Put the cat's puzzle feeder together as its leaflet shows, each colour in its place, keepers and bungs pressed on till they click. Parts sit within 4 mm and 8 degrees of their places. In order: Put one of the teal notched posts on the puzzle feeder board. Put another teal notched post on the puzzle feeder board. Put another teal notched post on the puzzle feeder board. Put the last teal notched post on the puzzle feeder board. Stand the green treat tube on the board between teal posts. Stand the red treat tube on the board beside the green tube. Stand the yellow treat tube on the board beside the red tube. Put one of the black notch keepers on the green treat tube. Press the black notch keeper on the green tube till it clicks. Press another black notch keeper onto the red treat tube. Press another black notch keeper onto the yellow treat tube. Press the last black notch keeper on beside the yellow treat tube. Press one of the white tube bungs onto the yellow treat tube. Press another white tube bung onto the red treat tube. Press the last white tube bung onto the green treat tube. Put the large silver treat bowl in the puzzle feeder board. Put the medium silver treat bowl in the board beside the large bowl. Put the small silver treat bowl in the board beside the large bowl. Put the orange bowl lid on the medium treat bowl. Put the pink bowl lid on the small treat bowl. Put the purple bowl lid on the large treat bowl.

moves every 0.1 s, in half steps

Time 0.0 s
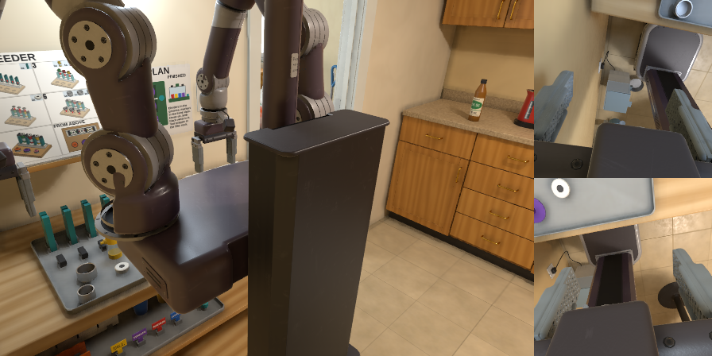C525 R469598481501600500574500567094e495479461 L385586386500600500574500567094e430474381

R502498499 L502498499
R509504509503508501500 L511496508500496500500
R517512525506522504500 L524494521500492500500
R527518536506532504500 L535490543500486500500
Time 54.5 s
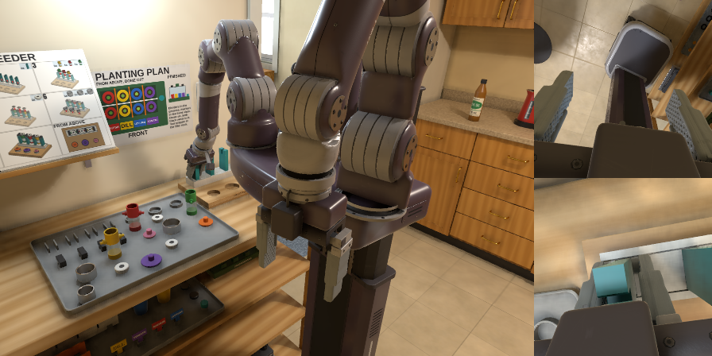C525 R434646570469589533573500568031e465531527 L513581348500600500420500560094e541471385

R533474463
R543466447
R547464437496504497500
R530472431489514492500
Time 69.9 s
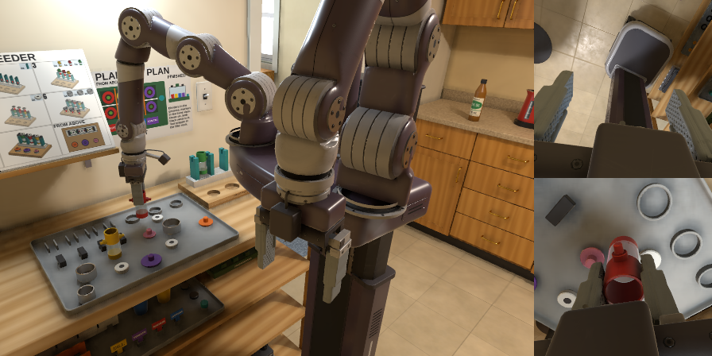C525 R409634500499600500480500598035e425511493 L513581348500600500420500560094e542472386

R584432543501484497500
R588438550501482497500
R586448560499482498500
R583464573499482498500
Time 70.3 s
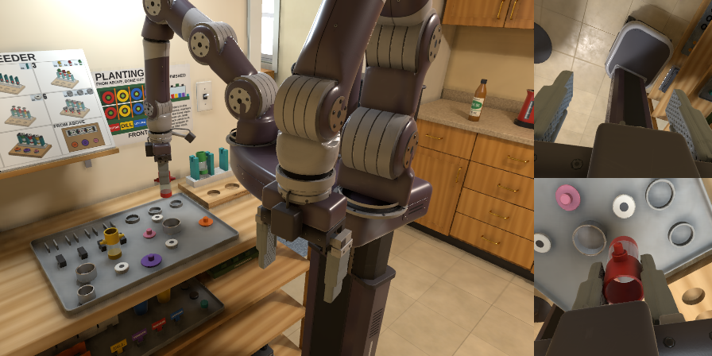C525 R426622511499600500467500595035e438498502 L513581348500600500420500560094e542472386

R581476582501482497500
R580488588502484499500
R576494590502484499500
R573498593502484499500
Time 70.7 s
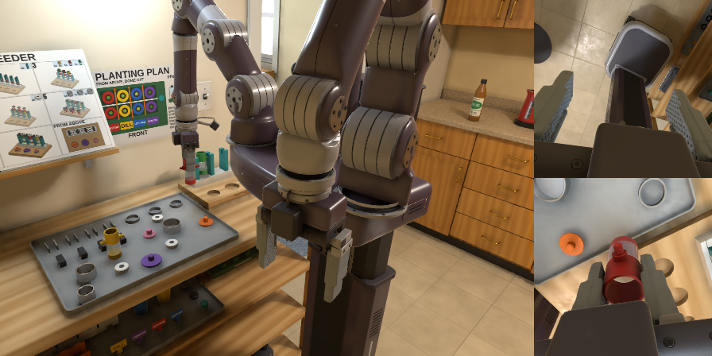C525 R440620527499600499457500590035e452495515 L513581348500600500420500560094e542472386

R572500591502484499500
R572498591504484498500
R573498593504482498500
R573498593501482497500
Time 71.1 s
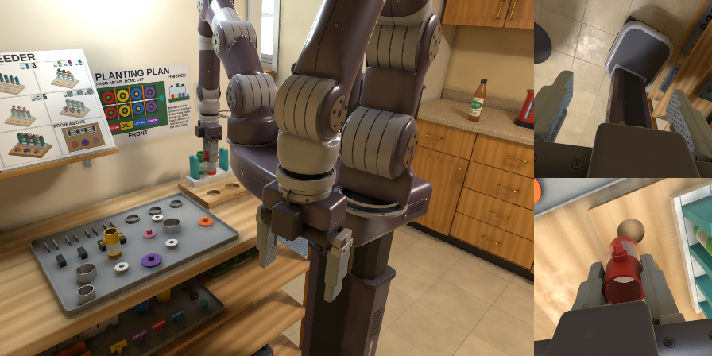C525 R457620549499600499445500583035e466497527 L513581348500600500420500560094e542472386

R569500593501484497500
R547500599504484498500
R519500605502482499500
R485504604502484499500
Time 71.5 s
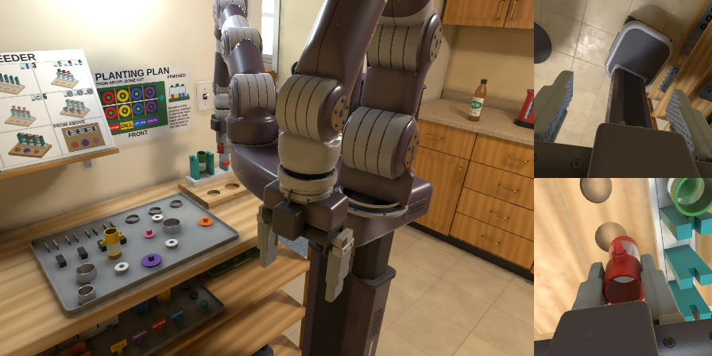C525 R464620570500600499435501576035e474502535 L514581348500600500420500560094e542472386

R459508597502488499500
R451512576
R457512553
R474508524
